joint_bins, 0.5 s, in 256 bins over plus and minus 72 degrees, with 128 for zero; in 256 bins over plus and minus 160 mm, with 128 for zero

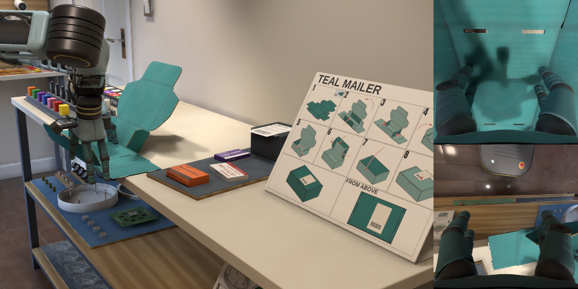R joints 95 52 -119 128 -100 57 160, 343 -126 858, -2 20 -98, -9 98 20, 112, tips 19 -66 131, 19 66 131, -19 66 131, -19 -66 131. L joints 63 43 -82 105 -112 85 67, 432 151 835, 0 0 -100, 100 10 0, 106, tips 19 61 131, 19 -61 131, -19 -61 131, -19 61 131. Torso joints 703. Base. Camera 19 -1390 1275, 46 85 -28, 88 -48 -1

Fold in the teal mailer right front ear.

124 95 137 97 141 129 129 255 128 128 128 128 128 128 128 128 128 128 128 128 128 128 128 129 128 129 128 241 128 128 128 128 128 128 128 128 128 128 128 128 126 128 128 128
